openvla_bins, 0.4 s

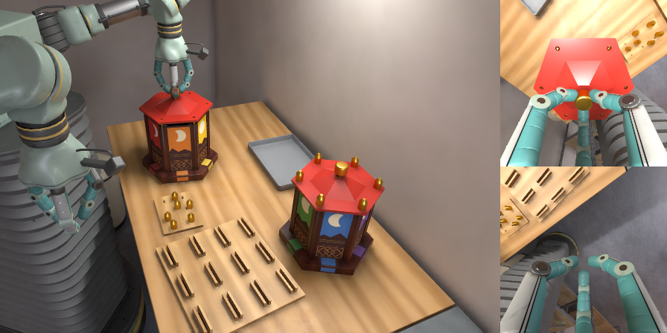R -276 80 600, -4 80 60, -63 44 -64, 17, tips 0 -17 146, 14 8 147, -14 9 146. L -204 -208 1049, -3 80 59, 19 59 -79, 20, tips 0 18 145, 15 -9 145, -16 -9 145. Base. Camera 713, 4 -80 -60

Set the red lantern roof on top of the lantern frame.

128 128 128 128 128 128 30 128 128 128 128 128 128 128 128 128 128 137 135 128 128 128 9 128 133 132 133 125 134 123 125 134 128 128 128
